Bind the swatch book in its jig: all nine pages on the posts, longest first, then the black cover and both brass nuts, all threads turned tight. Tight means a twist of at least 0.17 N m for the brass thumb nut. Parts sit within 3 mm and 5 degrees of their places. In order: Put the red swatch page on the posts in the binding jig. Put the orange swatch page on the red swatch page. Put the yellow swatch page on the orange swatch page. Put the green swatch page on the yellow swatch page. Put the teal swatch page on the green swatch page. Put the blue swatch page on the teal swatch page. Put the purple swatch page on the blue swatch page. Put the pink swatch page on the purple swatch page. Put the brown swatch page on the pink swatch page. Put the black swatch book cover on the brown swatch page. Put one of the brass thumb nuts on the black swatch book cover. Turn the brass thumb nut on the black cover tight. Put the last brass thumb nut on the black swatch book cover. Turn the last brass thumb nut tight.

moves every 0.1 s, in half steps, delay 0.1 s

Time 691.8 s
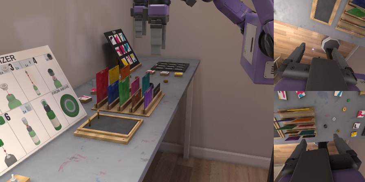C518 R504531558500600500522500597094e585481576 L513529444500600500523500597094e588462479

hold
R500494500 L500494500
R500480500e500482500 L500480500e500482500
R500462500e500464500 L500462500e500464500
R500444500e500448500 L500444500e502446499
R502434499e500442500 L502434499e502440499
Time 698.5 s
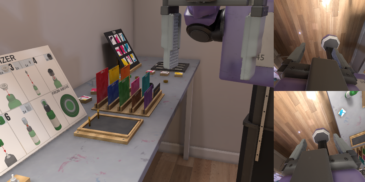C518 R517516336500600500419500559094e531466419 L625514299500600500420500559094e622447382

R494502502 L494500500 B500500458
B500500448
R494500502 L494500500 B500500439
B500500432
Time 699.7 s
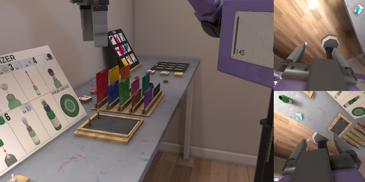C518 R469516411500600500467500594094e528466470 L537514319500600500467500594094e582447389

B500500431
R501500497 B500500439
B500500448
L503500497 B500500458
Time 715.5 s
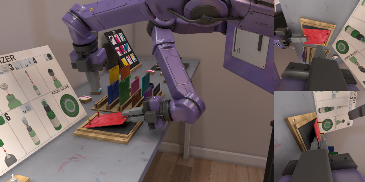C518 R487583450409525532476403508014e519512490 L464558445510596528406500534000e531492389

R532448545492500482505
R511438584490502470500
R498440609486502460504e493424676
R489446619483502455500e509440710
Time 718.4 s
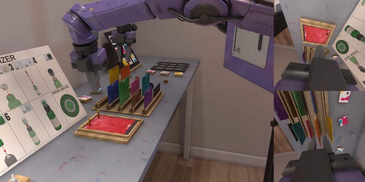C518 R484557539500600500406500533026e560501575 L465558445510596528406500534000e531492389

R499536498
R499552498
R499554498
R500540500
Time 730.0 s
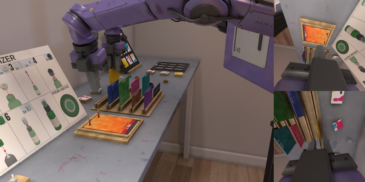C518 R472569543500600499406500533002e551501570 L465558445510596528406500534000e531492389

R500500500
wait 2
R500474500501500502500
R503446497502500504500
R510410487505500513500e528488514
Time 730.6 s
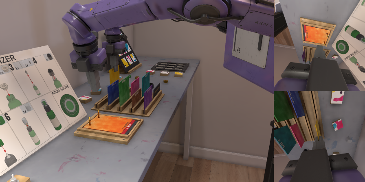C518 R473566543500600500406500533001e552501570 L464558445510596528406500534000e531492389

R516390472510500524500e539492521
R522388443513500536500e544494523
R524398416515500541500
R524426390517500545500
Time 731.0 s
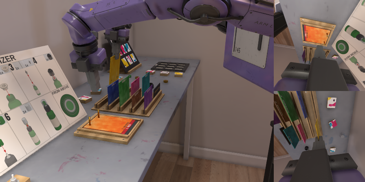C518 R475550536484599505407483533001e558499573 L465558445510596528406500534000e531492389

R521452374517500547500
R518478367516500550500
R518494365516500550500
R516506368516500550500e445470460
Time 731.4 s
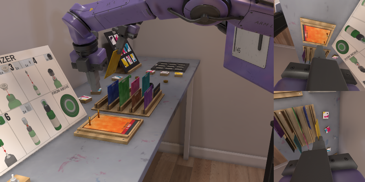C518 R478544516459590515415456530001e556495572 L465558445510596528406500534000e531492389

R517516369516498550500
R515526370516498550500
R514534371516498550500
R511540370516500550500e388462367
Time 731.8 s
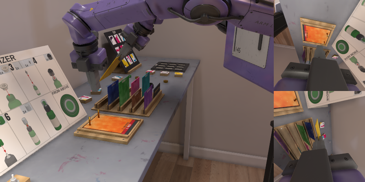C518 R481547496436574523430432524001e543489561 L465558445510596528406500534000e531492389

R509548371516500550500e386474340
R506556370515500548500e391494316
R503562371515498548500e406512299
R502570374514498544500e426534295
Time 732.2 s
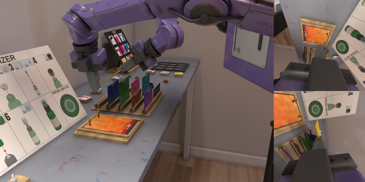C518 R481555476420552530451415517001e526486534 L465558445510596528406500534000e531492389

R500574379511498543500e448552301
R499572394510498535500e469562327
R498566412507498527500e486564356
R498552434506500519500e495554400
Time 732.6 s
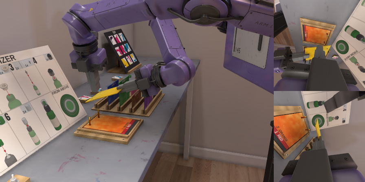C518 R481567459411532532470405510001e519495505 L465558445510596528406500534000e531492389

R498542453504500514500
R499532472
R498526484
R499522492
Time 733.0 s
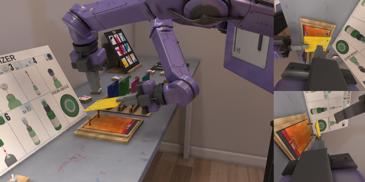C518 R481573452409526532475403509001e519501495 L465558445510596528406500534000e531492389

R499518498
R500514500
R500512500
R500508500
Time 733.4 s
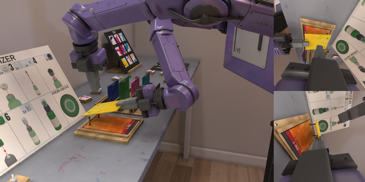C518 R481575452409526532475403509001e519503494 L465558445510596528406500534000e531492389

hold
hold
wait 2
R500504500
R500508500
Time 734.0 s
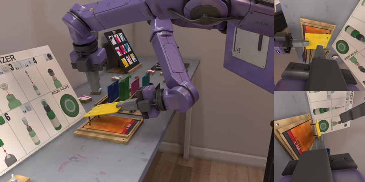C518 R481576452409526532475404509001e519503494 L465558445510596528406500534000e531492389

R500512500
R500514500
R500514500e498516501
R500514500
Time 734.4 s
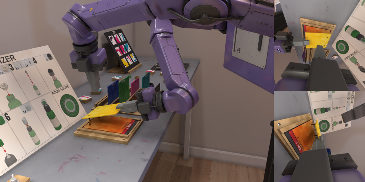C518 R480578452409526532475404509001e519505493 L465558445510596528406500534000e531492389

R501514502
R501514502
R503514501
R502514499
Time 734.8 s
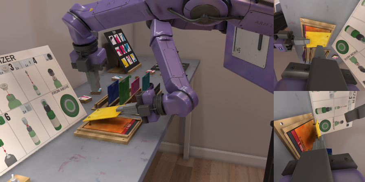C518 R481580452409526532475404509001e519507493 L465558445510596528406500534000e531492389

R500514500
R500514500
R500514500
R502514499
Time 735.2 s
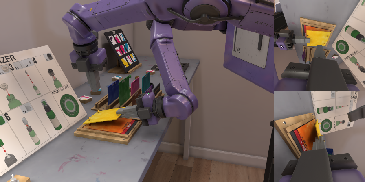C518 R481583452409526532475403509001e519508492 L465558445510596528406500534000e531492389

hold
hold
R500502500
hold
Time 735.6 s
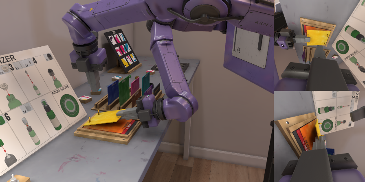C518 R481584452409526532475404509001e519509492 L465558445510596528406500534000e531492389

hold
R500500500500500500510
hold
hold
hold
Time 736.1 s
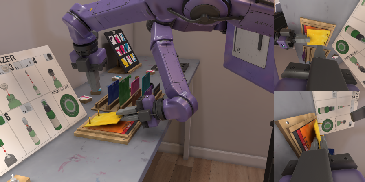C518 R481584452409526532475404509011e519509492 L465558445510596528406500534000e531492389

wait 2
R521492493
R541484489499500498504e502490490
R546466502495500487500e497468523
R535450527491500473507e491448571
R517444551486500460500e490438617
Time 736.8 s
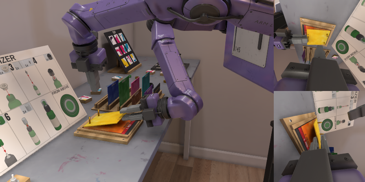C518 R486581451410530532472404510020e519505494 L465558445510595528406500534000e531492389

R503446566483500455504e496440647
R494454570482500451500e508450659
R493460568482500451500e520464656
R495464565482500451500e531476652
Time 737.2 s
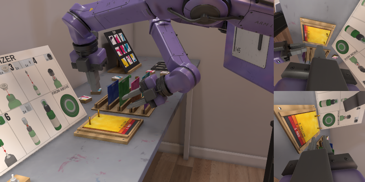C518 R487573461420553528450415518024e519497517 L465558445510596528406500534000e531492389

R496466562482500451500
R496468562482500451500
R496470562482500451503
R496470564483500453500
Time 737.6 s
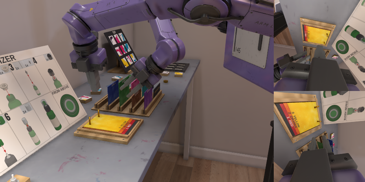C518 R486568471438575522429434525025e525494539 L465558445510596528406500534000e531492389

R498472564483498453500e555508596
R499472565482498451500e554510584
R497474566482500451500e549516571
R497474571482500451500
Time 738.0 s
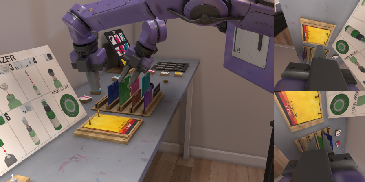C518 R486564482460590514415457530027e534496553 L465558445510596528406500534000e531492389

R498476574484500450500
R497478577485500452500
R498482579486500456500
R498490572487500464500
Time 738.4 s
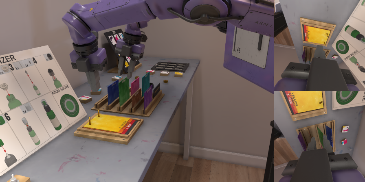C518 R485560493485599505407484533027e540497561 L465558445510596528406500534000e531492389

R500500563491500473500
R500514541493500483500
R501522523
R499522509
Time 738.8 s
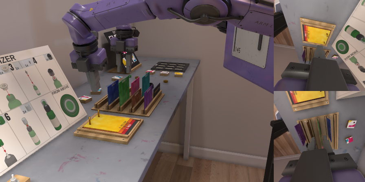C518 R485560503499600499406500533027e543499564 L465558445510596528406500534000e531492389

hold
hold
hold
hold
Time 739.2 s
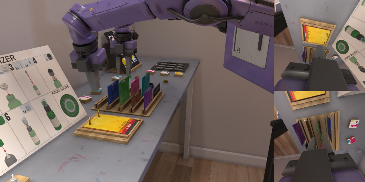C518 R485562503500600499406501533027e543499564 L465558445510596528406500534000e531492389

R502516499e498512501
R502534499e496518500
R500552500e496524502
R500554500
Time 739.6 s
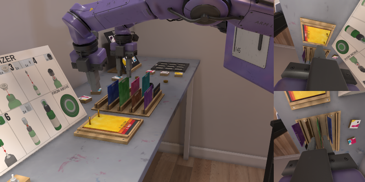C518 R485566503500600499406501533027e543501564 L465558445510596528406500534000e531492389

R500540500
hold
hold
R500502500500500500473
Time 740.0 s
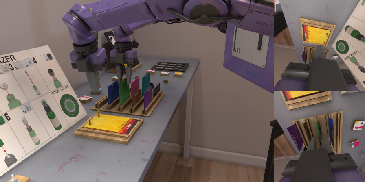C518 R485571503500600499406500533027e542503564 L465558445510596528406500534000e531492389

R500500500
hold
hold
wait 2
R502476499501500502500
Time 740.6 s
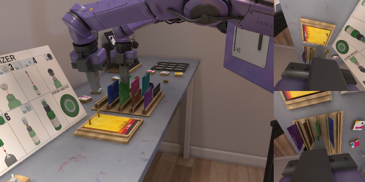C518 R485571503500600499406501533001e542503564 L465558445510596528406500534000e531492389

R502452495502500506500
R502432480503500518500
R504430462505500533500
R504446442505498543500
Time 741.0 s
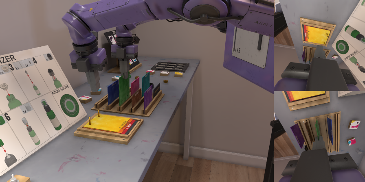C518 R485563501493600501406493533001e543500564 L464558445510596528406500534000e531492389

R501464430504498550500e499490498
R499480425502496551500e490496491
R499492425503496553500e480504482
R499500425504494552500e472498475
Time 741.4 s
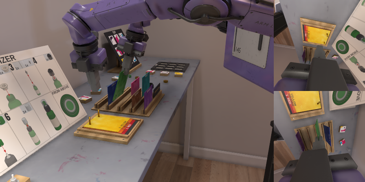C518 R485558490466594503411467532001e542498563 L465558445510596528406500534000e531492389

R499506429506494552500e462500461
R499510429511496552500
R497514430514498550500
R496520432518500549500
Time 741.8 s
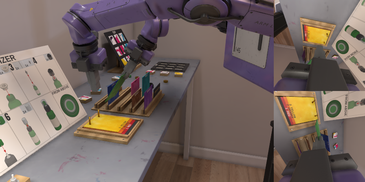C518 R485560479441581507423442527001e535498555 L465558445510596528406500534000e531492389

R494522433520502548500e428502395
R493524436522506547500
R491526437524510546500
R488528436524512546500
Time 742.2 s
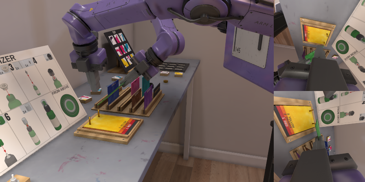C518 R483564469423562517442421521001e524498537 L465558445510596528406500534000e531492389

R485528433524512546500e453530344
R481530432522512543500e468540349
R479530435518510538500e481548365
R481530445513508531500e492546391
